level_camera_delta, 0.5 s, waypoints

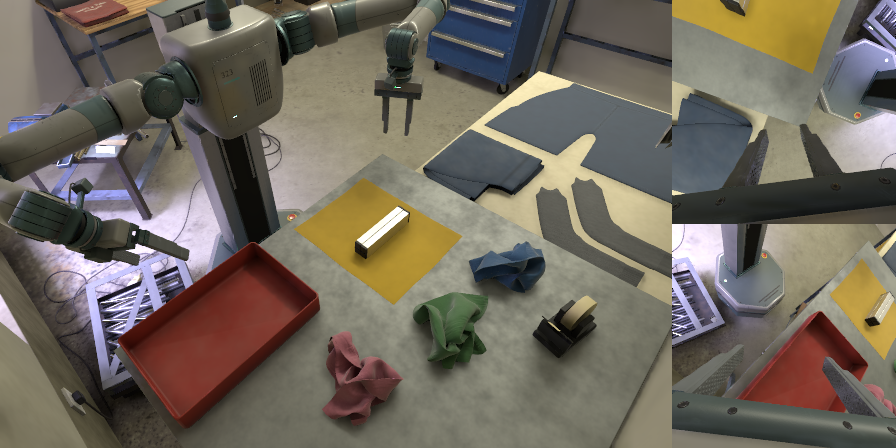R -423 707 578, 34 87 35, 94 -30 -17, 128. L 142 759 1083, 0 100 0, -96 0 27, 52. Base. Camera 887, -4 73 68, 100 5 0

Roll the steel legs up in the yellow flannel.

R660525469548551487500 B500500500
